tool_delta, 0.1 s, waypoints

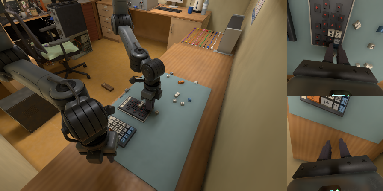R -112 437 159, 0 100 0, 100 0 -3, 28. L 41 493 421, 0 100 0, 52 0 85, 16. Base. Camera 537, 1 71 70, 100 -2 0

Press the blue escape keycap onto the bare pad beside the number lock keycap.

R501500499500500499500 L501500498500500500506 B500499500
